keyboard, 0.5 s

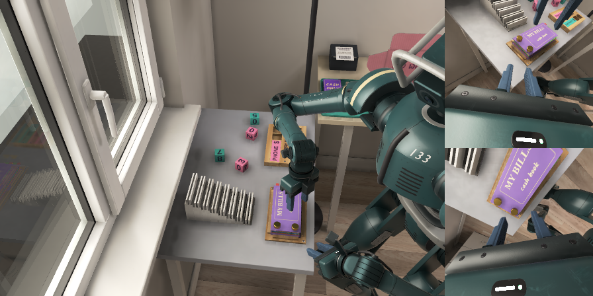R 176 1037 875, -1 100 -1, 80 1 60, 50. L 210 1057 717, -42 57 71, 86 -1 52, 25. Base. Camera 1161, -3 68 74, 100 5 0

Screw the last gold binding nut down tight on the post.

esc
